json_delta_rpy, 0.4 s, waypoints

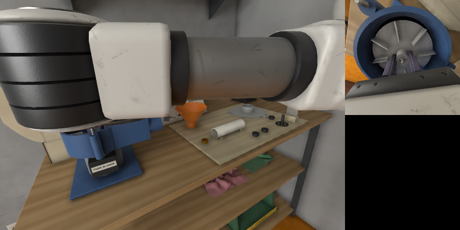R 718 349 155, -1 0 -100, 71 -71 0, 31. Base. Camera 186 326 362, 84 -40 -36, -46 -88 -9

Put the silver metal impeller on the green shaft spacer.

{"arm": {"position": {"x": 0.0, "y": 0.0, "z": 0.2}, "grip": 0.41}, "base": {"forward": -0.1, "left": -0.1, "turn_left": 0.0}}
